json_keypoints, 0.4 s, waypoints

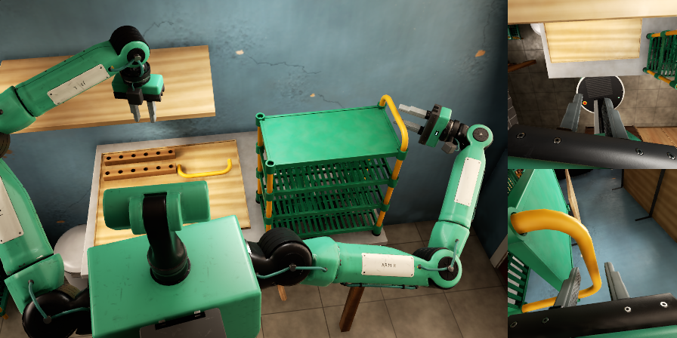R 392 -698 449, 64 77 8, -1 -10 100, 36. L 480 -13 538, 1 1 -100, -36 -93 -2, 30. Base. Camera -465 -33 1363, 64 -18 -75, -27 -96 0
{"right": {"points": [315.6, -789.7, 439.3, 392.5, -695.1, 420.7, 392.0, -700.5, 476.9]}, "left": {"points": [478.8, -14.4, 657.9, 471.4, -36.1, 537.5, 489.5, 10.4, 538.3]}, "base": [0.0, 0.0, 0.000]}

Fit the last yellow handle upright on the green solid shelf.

{"right": {"points": [310.6, -794.1, 439.3, 387.4, -699.6, 420.6, 387.0, -704.9, 476.8]}, "left": {"points": [480.8, -15.8, 607.6, 475.3, -44.5, 488.5, 486.9, 4.1, 486.7]}}
